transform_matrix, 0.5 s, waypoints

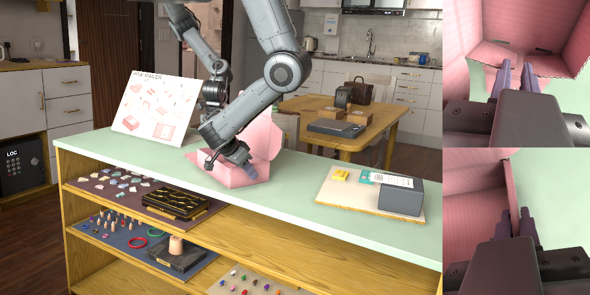R 260 -81 38, 64 -2 -77, 3 -100 5, 15. L 252 154 68, 9 6 -99, -100 0 -9, 18. Base. Camera -425 -1088 509, 47 83 -30, 88 -48 4
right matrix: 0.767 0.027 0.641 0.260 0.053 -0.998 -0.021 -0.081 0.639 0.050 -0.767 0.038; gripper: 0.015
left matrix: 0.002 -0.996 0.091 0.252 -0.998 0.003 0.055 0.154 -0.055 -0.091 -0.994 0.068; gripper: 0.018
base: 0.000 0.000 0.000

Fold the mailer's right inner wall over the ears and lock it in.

right matrix: 0.765 0.025 0.643 0.259 0.062 -0.997 -0.035 -0.081 0.641 0.067 -0.765 0.020; gripper: 0.009
left matrix: 0.003 -0.996 0.085 0.249 -0.999 0.002 0.051 0.153 -0.051 -0.085 -0.995 0.062; gripper: 0.022
